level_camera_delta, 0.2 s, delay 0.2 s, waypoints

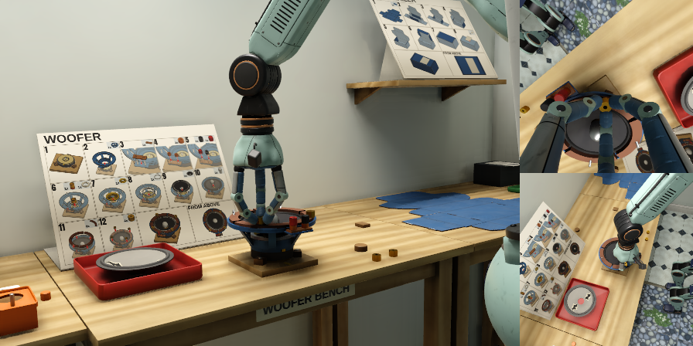R -6 208 944, 0 100 0, -84 0 55, 11, tips 0 -15 147, 11 6 146, -12 6 146. Base. Camera 321, 0 14 99, 100 3 0

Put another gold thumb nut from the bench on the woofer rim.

R500500500500600501489t500509495i491493495m509493494 B500500500
